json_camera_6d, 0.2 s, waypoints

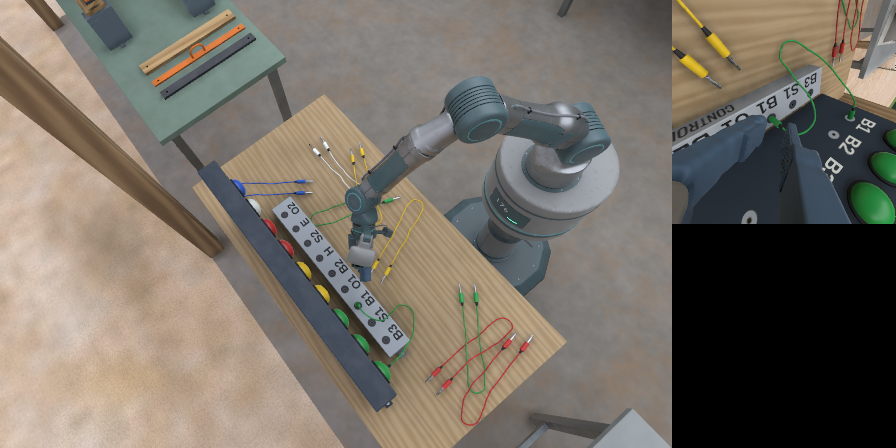R 85 153 1262, 5 90 42, 2 42 -91, 23. Base. Camera 1382, -9 -35 -93
{"arm": {"position": [0.085, 0.153, 1.262], "rotation": [0.999, -0.054, -0.003, 0.020, 0.424, -0.905], "gripper": 0.023}, "base": [0.000, 0.000, 0.000]}

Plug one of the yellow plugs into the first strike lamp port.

{"arm": {"position": [0.088, 0.145, 1.267], "rotation": [0.990, 0.014, -0.143, -0.137, 0.383, -0.914], "gripper": 0.023}, "base": [0.000, 0.000, -0.001]}
